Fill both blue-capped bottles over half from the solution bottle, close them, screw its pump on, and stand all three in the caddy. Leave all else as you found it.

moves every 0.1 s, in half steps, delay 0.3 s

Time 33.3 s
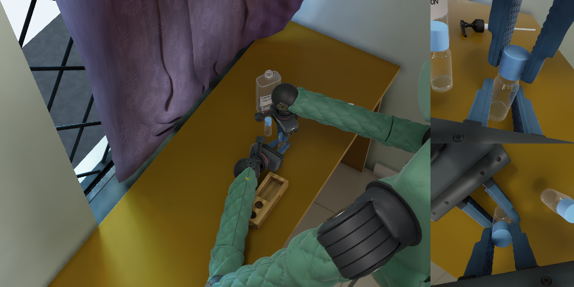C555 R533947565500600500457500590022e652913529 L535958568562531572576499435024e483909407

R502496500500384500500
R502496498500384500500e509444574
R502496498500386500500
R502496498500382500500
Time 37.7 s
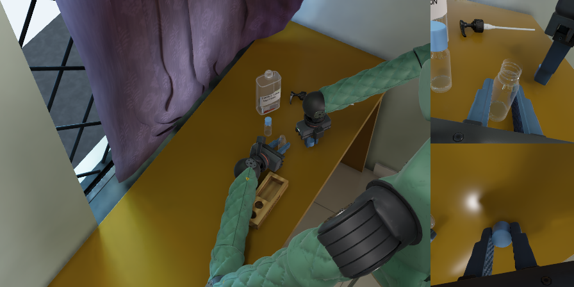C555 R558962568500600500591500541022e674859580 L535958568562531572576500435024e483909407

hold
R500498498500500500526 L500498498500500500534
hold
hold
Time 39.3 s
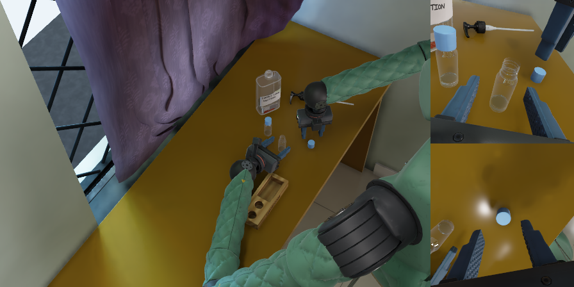C555 R557947568499600500600501508048e677856581 L530955564562531572576500435058e480907403

R409482540500540500500 L457470551
R407488538500540500500 L474480528
R412490533502538500500 L491488507
R421488528502540502500
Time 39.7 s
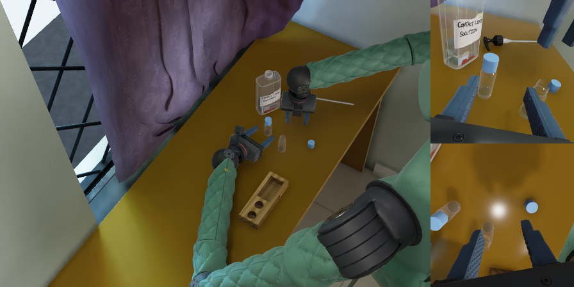C555 R542936575500600500598500479048e668855583 L516946572562531572576500435058e474902407

R442490521502540502500
R468494513502556500500e456516490
R487498506500584500500e476524485
R498498500500606502500
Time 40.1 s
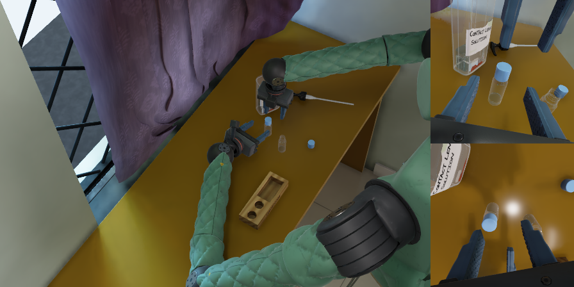C555 R525935582500600500587500451048e651858582 L514944574562531572576500435058e473901410

R502498500500614500500
R502498498500612500500 L502498498
R502498498500614500500
R502498498502612500500e490538475
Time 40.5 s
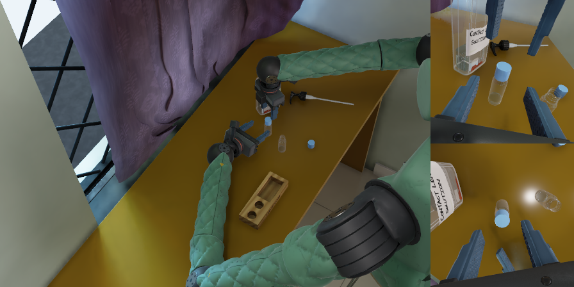C555 R522935583500600500551500414048e647863579 L514944574562531572576500435058e473901410

R502498498502614500500
R500498498500614500500
R502498498500614500500
R502498498500612500500e485540468
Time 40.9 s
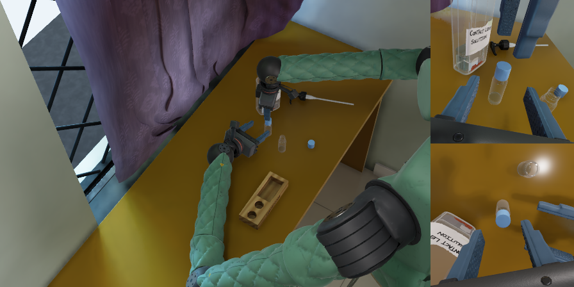C555 R522935583500600500464500407048e648871574 L514945574562531572576500435058e473901410

R502498498500614500500
R502498500500612500500
R500498498502614500500
R500496498502614500500
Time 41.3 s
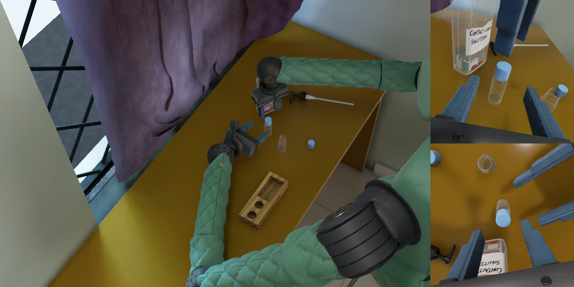C555 R522935583500600500407500463048e648880567 L514945574562531572576500435058e473901410

R502496498500612500500e476542457
R502498498500614500500
R500498498502612500500
R502498498502588500500
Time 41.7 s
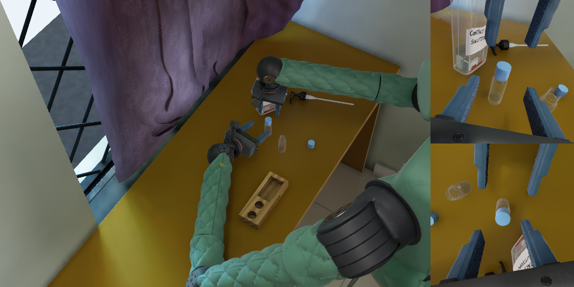C555 R522935583500600500410500543048e646890558 L514945574562531572576500435058e473901410

R502498498500546500500
R502498500e488498502
hold
hold
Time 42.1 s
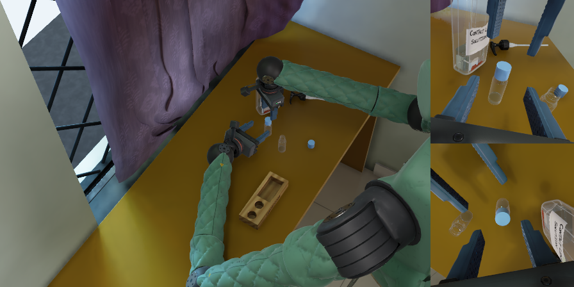C555 R522935583500600500458500591048e642899548 L514945574562531572576500435058e473901410

hold
hold
hold
R500494498
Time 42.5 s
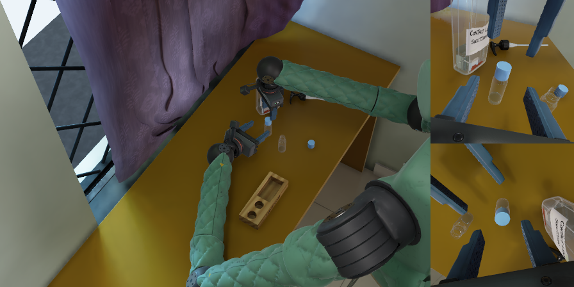C555 R522935583500600500460500592048e642899548 L514945574562531572576500435058e473901410

hold
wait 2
L509510507
R502500500 L516524516
R502514500 L526538526
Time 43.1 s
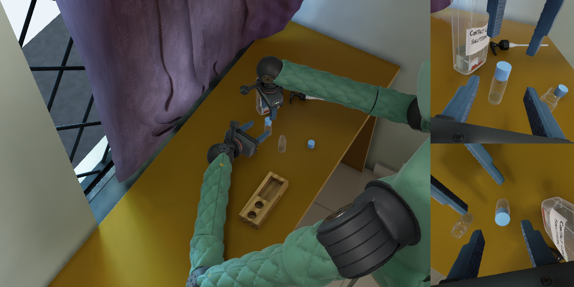C555 R521934583500600500460500592048e642899548 L514945574562531572576500435058e473901410

R502532500 L531546534
R502546498502500500500 L533542534
R502550498 L529532530500500502500
R502544498 L522520523
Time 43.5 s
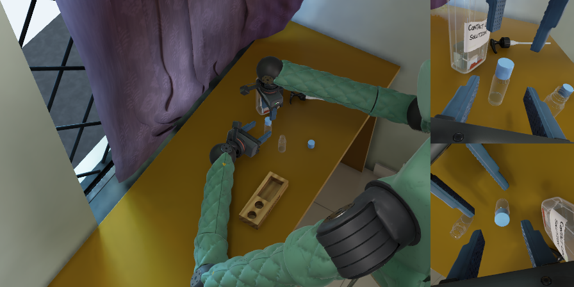C555 R521936583500600500460500592048e642899548 L516949577562531572576500435058e477903414

R502536498 L521514519
R500518498 L510506511
hold
hold
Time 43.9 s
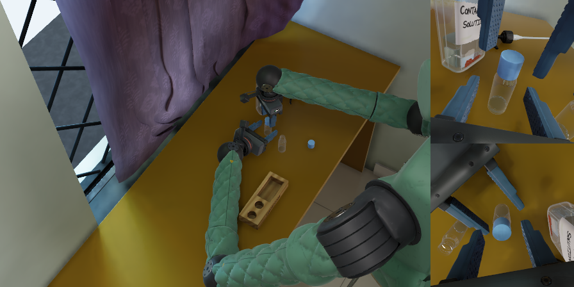C555 R521946583500600500460500592048e642902545 L522957584562531572576500434058e484907422

L502498498500500500460
L502496498500500500460
L502496498500500500460
L500496498500500500468
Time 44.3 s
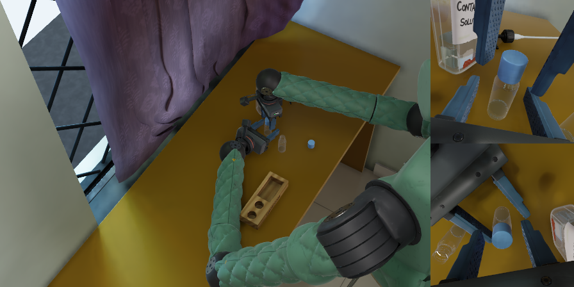C555 R521949583500600500460500592048e642902544 L524958585562531572576500435058e486907424

hold
hold
R502498498500500500460
R502498498500500500460
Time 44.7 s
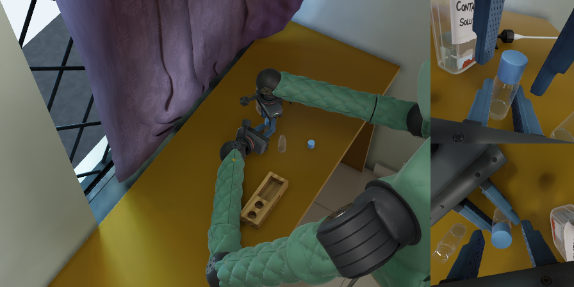C555 R521949583500600501460500592048e642902544 L524958585562531572576500435024e486907424

R502496498500500500460
R502496500500500500463
hold
hold
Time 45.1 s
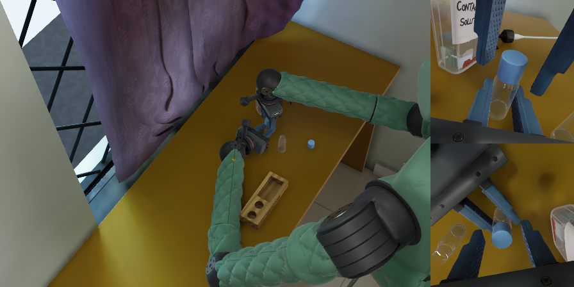C555 R521949583500600500460500592037e642902544 L524958585562531572576500435024e486907424

hold
hold
hold
hold
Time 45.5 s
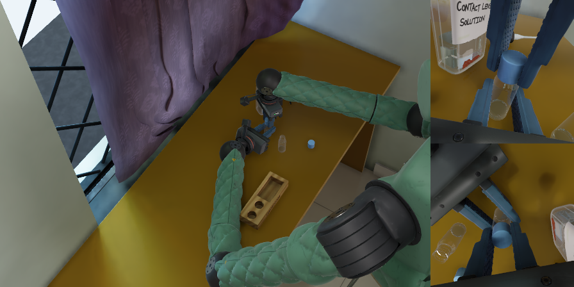C555 R521949583500600500460500592022e642902544 L524958585562531572576500435024e486907424

R500496498500454500500e498474531
R500496498500408500500
R502496498500384500500
R502496498500380500500e504450556
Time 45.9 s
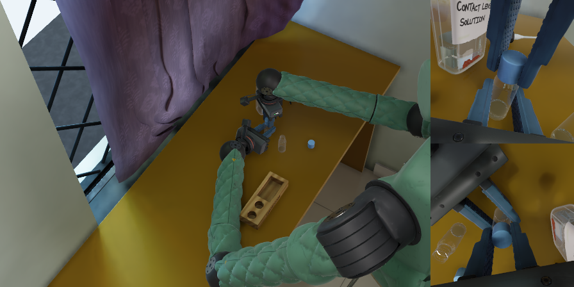C555 R521949583500600500460500592022e642902544 L524958585562531572576500435024e486907424

R502496498500380500500
R502496500500384500500
R502496498500382500500
R502496498500386498500e490452544
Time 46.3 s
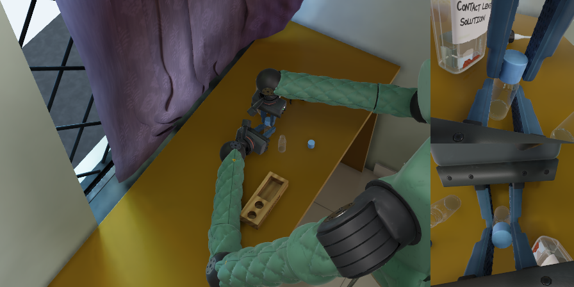C555 R521949583500600500409500542022e645894555 L524958585562531572576500435024e486907424

R502496498500384498500
R502496498500386500500
R502496498502386500500
R502496498502384500500e484456531
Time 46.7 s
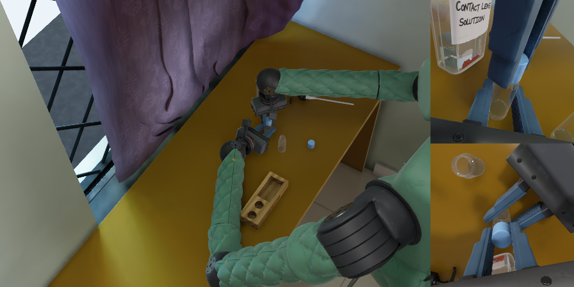C555 R521948583500600500408500460022e646884564 L524958585562531572576500435024e486907424

R502496498500382498500
R502496500500384498500
R502496498502384500500
R502496498502386500500e481462523
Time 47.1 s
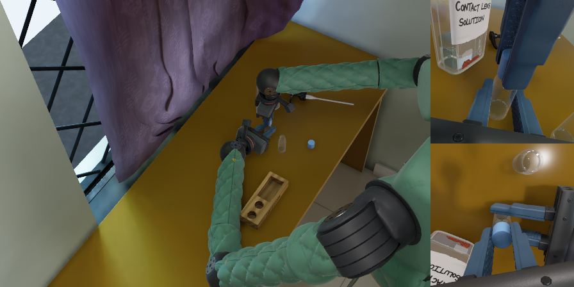C555 R521948583499600500468500405022e646875571 L524958585562531572576500435024e486907424

R502496500502386500500
R502496500500386500500
R502496500500384500500
R500496500502386500500
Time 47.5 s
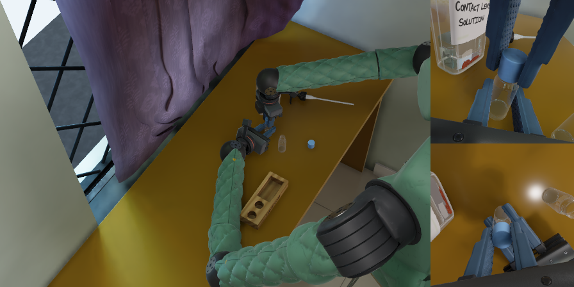C555 R521948583500600500549500413022e645867577 L524958586562531572576500435024e486907424

R500496500502386500500e476466516
R500496500502384500500
R500496500502384500500
R500496498502388500500
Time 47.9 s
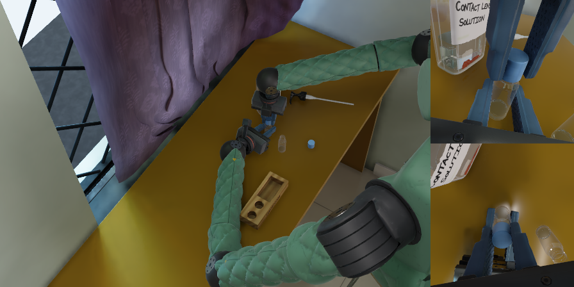C555 R521948583500600500597500476022e644860581 L524958586562531572576500435024e486907424

R500496498500384500500e477472511
R500496498500392500500
R500496500500432500500
R500496498502474500500
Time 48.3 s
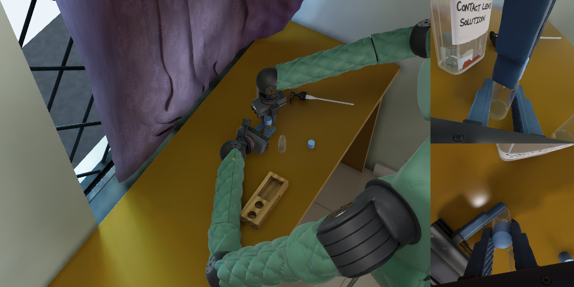C555 R521948583500600500583500556022e642852584 L524958586562531572576500435024e486907424

hold
hold
R500496500500500500514
hold
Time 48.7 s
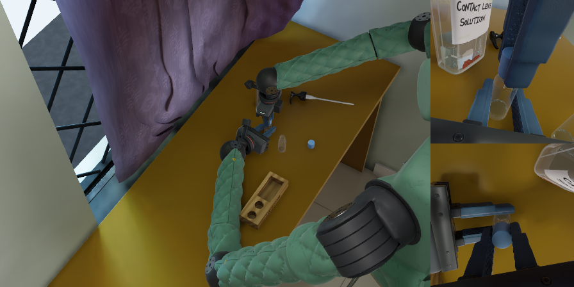C555 R521948583500600500545500589022e640848586 L524958586562531572576500435024e485907424

hold
hold
R499498496500508500500
R499498496500546500500
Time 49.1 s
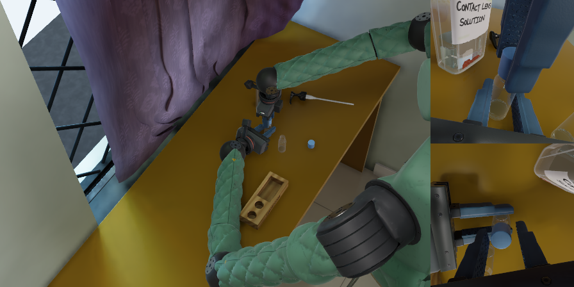C555 R521948583500600500544500590036e640848586 L524958585562531572576500435024e485907423

R502496498500590500500
R502496498500610500500e498530486
R502498498500614500500
R500498498502616500500
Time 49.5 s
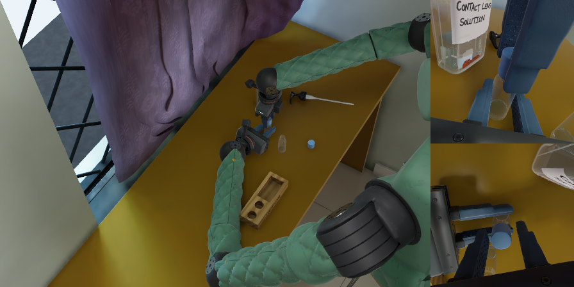C555 R521948583500600500555500583036e640849585 L524958585562531572576500435024e486907423

R500498498502614500500
R499496496502616500500e495536481
R499498496500614500500
R500498498500614500500
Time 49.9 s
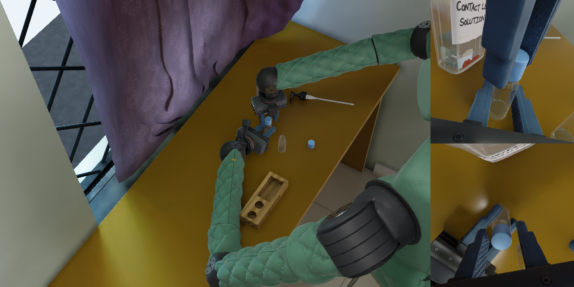C555 R521948583500600500598500518036e643855583 L524958585562531572576500435024e486907423

R502498498500618500500e497538476
R502496498502614500500
R500496498502616500500
R501500496500614500500
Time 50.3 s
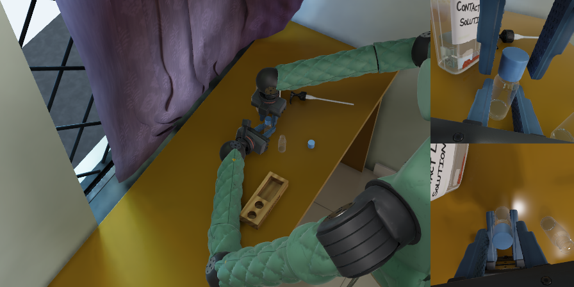C555 R521948583500600500579500438036e644863579 L524958585562531572576500435024e486907423

R500498498500616502500e492538475
R500498498500614500500
R500496498500614500500
R502498498500616500500
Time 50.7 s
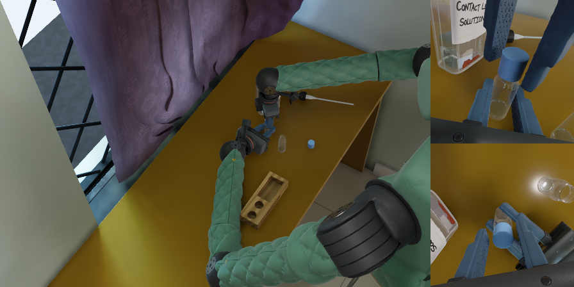C555 R521948583500600500507500400036e646871574 L524958585562531572576500435024e486907424

R500496498502616500500
R500498498502616500500e485540466
R499498496500616500500
R502498498500616500500
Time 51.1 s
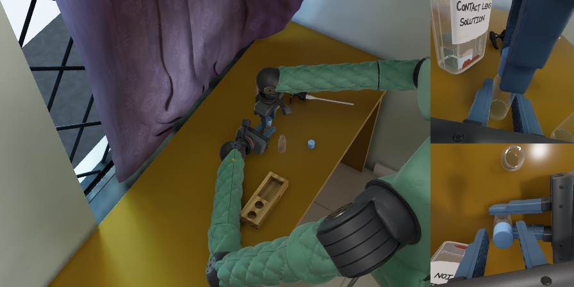C555 R521948583500600500431500427036e647879568 L524958585562531572576500435024e486907424

R502498498502616500500
R500498498502614500500e479542457
R500496498502614500500
R500496498500614500500
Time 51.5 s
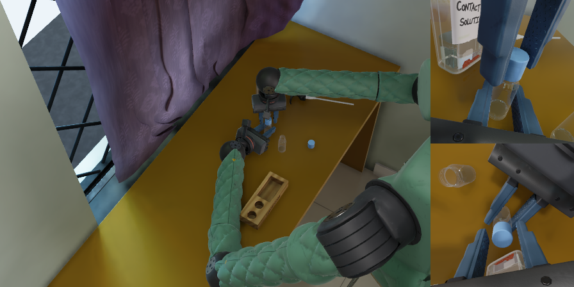C555 R521948583500600500400500502036e646888560 L524958585562531572576500435024e486907424

R499498496500606500500e472540449
R500498498502570500500
R502496500502526500500
R502498498
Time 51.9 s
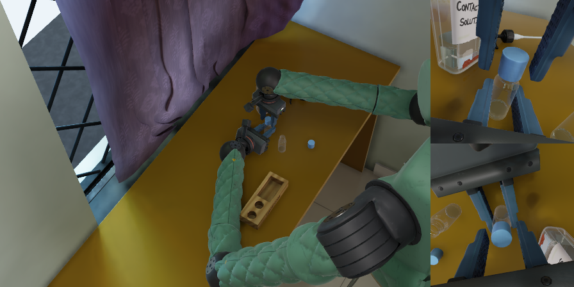C555 R521948583500600500434500575036e644898550 L524958585562531572576500435024e486907424

R502498498500500500464
hold
hold
hold
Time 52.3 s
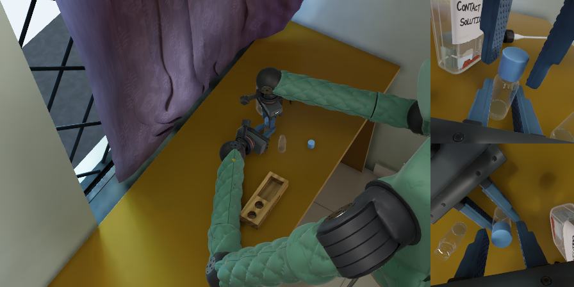C555 R521948583500600500460500592036e642901546 L524958585562531572576500435024e486907424

hold
hold
R500498500500492500500
R500496500500452500500
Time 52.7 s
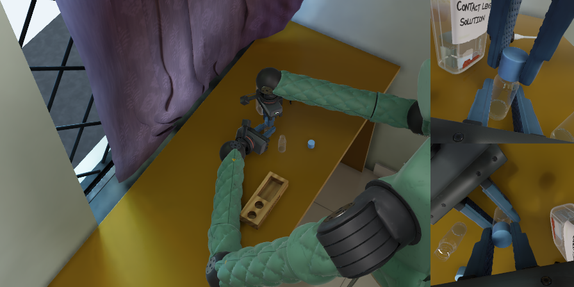C555 R521948583500600500460500592022e642901546 L524958585562531572576500435024e486907424

R500496498502412500500e503460546
R502496498502390500500
R502496500500384500500
R502496498500384500500e499452551
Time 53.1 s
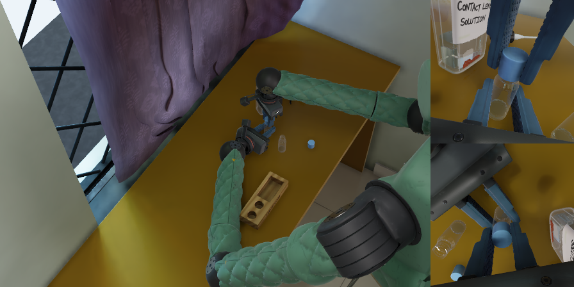C555 R521948583500600500448500585022e643900547 L524958585562531572576500435024e486907424

R502496498500386500500
R502496498500386500500
R502496498500384498500
R502496498500386498500e487452538
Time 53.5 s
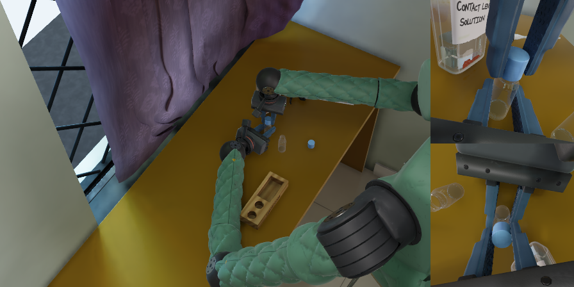C555 R521948583500600500402500521022e646890558 L524958585562531572576500435024e486907424

R502496498500384500500
R502496498500384500500
R502496498500382500500
R502496498500384498500e482458529
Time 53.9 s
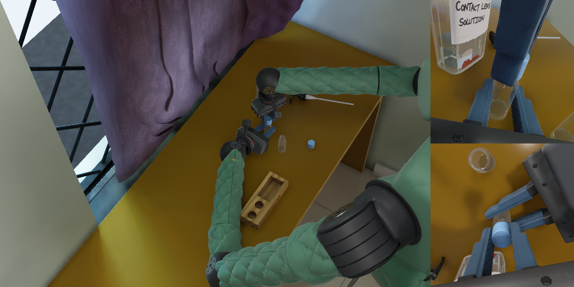C555 R521948583500600500418500443022e646881567 L524958585562531572576500435024e486907424

R502496500502384498500
R502496500502384500500
R502496500500384500500
R502496500500386500500e481462521
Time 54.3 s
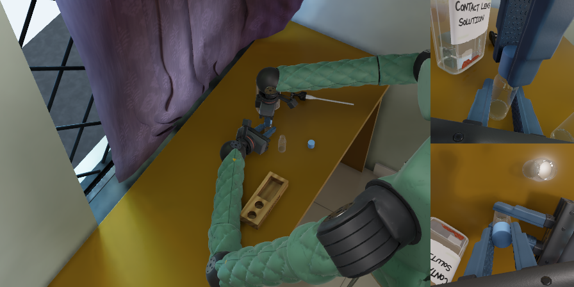C555 R521947583500600500488500401022e646872573 L524958585562531572576500435024e486907424

R502496500502384500500
R502496500502384500500
R502496500502386498500
R500496500502386500500
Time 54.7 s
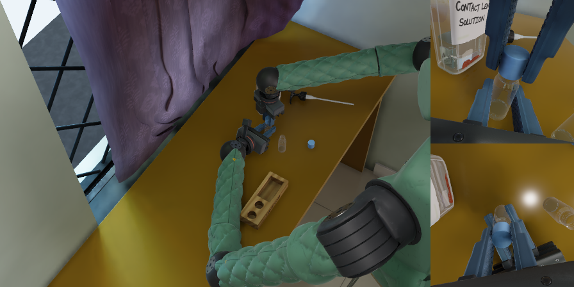C555 R521947583500600500565500424022e645864578 L524958586562531572576500435024e486907424

R500496500500386500500e476470514
R500496500500386500500
R500496500502384500500
R500496498502386500500
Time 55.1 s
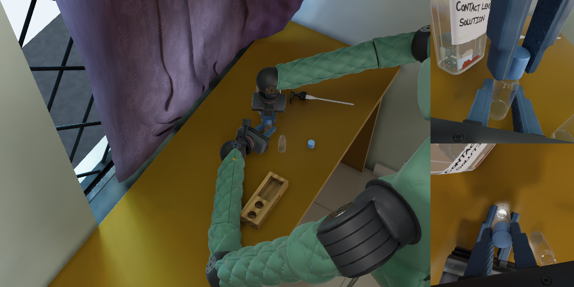C555 R521947583500600500600500497022e643857582 L524958586562531572576500435024e486907424

R500496498502392500500e475474510
R500496500500428500500
hold
hold
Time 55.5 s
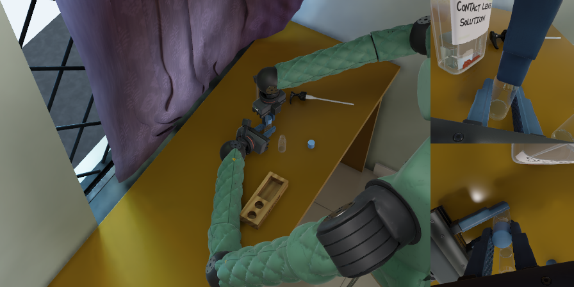C555 R521947583500600500577500564022e641850585 L524958586562531572576500435024e486907424

hold
R500496498502500500514
hold
hold
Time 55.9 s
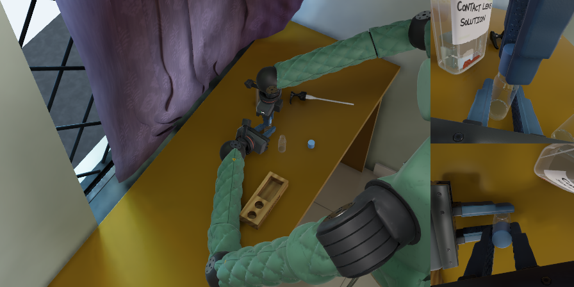C555 R521947583500600500544500590022e640847586 L524958586562531572576500435024e485907424

hold
R500498498500508500500
R500498498500548500500
R502498498500590500500
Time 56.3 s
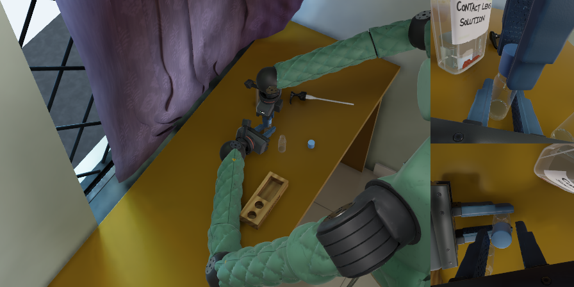C555 R521947583500600500544500590036e640847586 L524958585562531572576500435024e486907423

R502498498500610500500
R500496498500614500500e496532484
R499498496502616500500
R500496498502616500500
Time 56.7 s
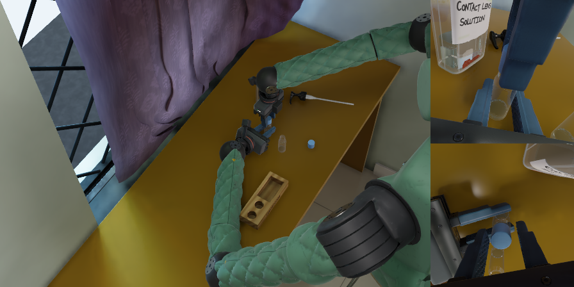C555 R521947583500600500570500571036e641850585 L524958585562531572576500435024e486907423

R501498496500616500500
R500496498500616500500e497536480
R500498498500616500500
R500498498502614500500
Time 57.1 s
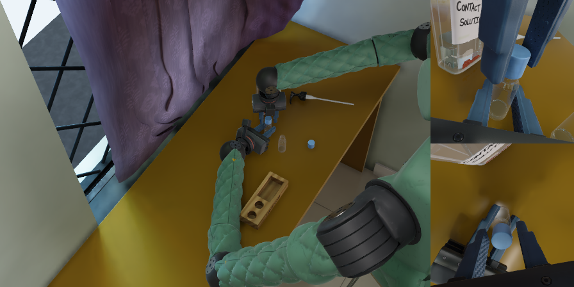C555 R521947583500600500600500497036e643856582 L524958585562531572576500435024e486907423

R502498498502614500500
R500498498500616500500e495536477
R502498498500616500500
R500496498502612500500
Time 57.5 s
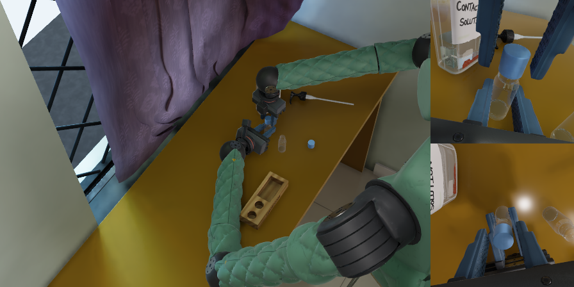C555 R521947583500600500564500424036e645864578 L524958585562531572576500435024e486907423

R501498496500616500500
R500498498500618500500e491542469
R500498498500614500500
R500496498502614500500
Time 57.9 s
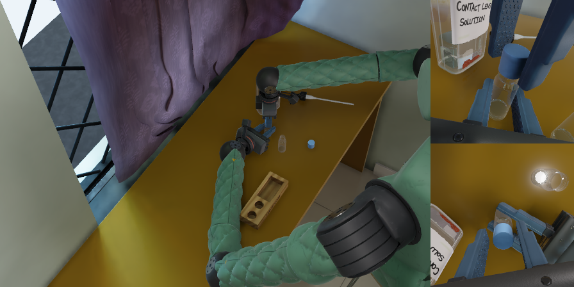C555 R521947583500600500488500401036e646871574 L524958585562531572576500435024e486907424

R501498496502616500500e489544463
R502498498502616500500
R500496498500616500500
R500498498500616500500e482544458
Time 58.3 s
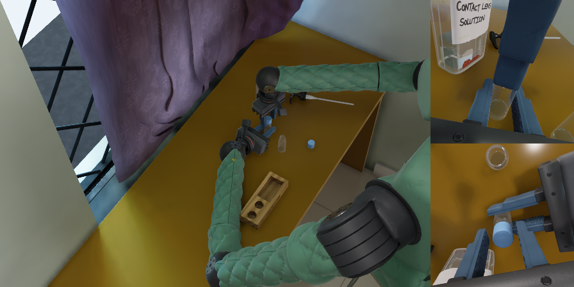C555 R521947583500600500418500443036e646880567 L524958585562531572576500435024e486907424

R500498498502616500500
R500498498502614500500
R500498498502616500500e476544449
R501498496502608500500
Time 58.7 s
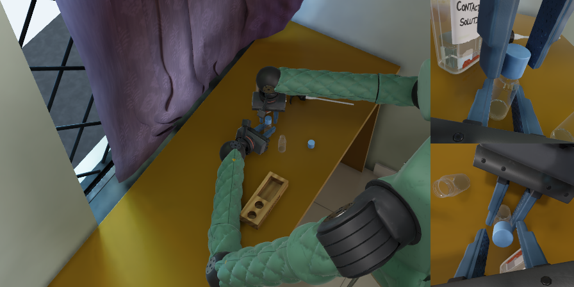C555 R521947583500600500403500522036e646890559 L524958585562531572576500435024e486907424

R502496498502570500500
R502498498500528500500
R500496500
R500498498500500500464
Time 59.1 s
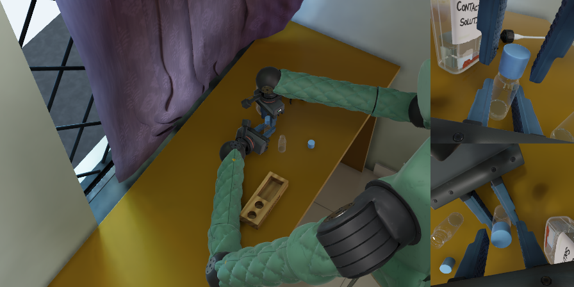C555 R521947583500600500449500586036e643899549 L524958585562531572576500435024e486907424

hold
hold
hold
R502496498500492500500
